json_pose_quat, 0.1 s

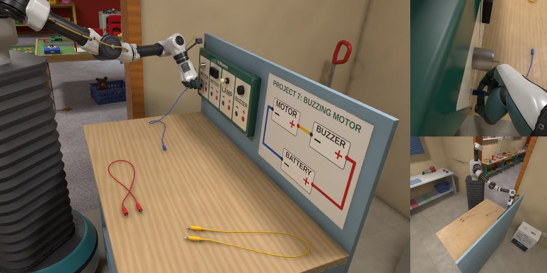R 554 -580 967, 51 -19 -84, -74 -60 -31, 0, tips 12 37 105, 18 57 109, 6 45 63, -10 43 56, -22 41 51. Base. Camera -766 -1244 1464, 81 38 -45, 45 -89 5
{"arm": {"position": [0.554, -0.580, 0.967], "rotation": [0.034, -0.849, 0.446, -0.282], "gripper": 0.000, "thumb": [0.012, 0.037, 0.105], "index": [0.018, 0.057, 0.109], "middle": [0.006, 0.045, 0.063], "ring": [-0.010, 0.043, 0.056], "little": [-0.022, 0.041, 0.051]}, "base": [0.000, 0.000, 0.000]}

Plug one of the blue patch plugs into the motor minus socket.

{"arm": {"position": [0.555, -0.582, 0.968], "rotation": [0.034, -0.849, 0.445, -0.284], "thumb": [0.017, 0.035, 0.105], "index": [0.018, 0.059, 0.106], "middle": [0.006, 0.044, 0.071], "ring": [-0.010, 0.041, 0.062], "little": [-0.021, 0.040, 0.056]}}
